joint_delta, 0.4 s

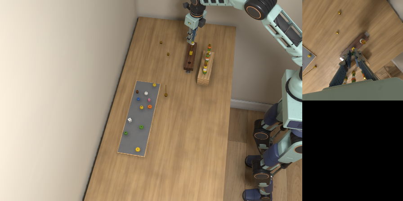R joints 13 45 -26 83 23 51 -14, 553 -296 143, 8 -5 -100, -51 -86 0, 13. Torso joints 439. Base. Camera 483 1000 1468, 13 -55 -83, -98 -18 -3

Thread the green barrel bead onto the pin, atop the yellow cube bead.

R498499502514502487498498
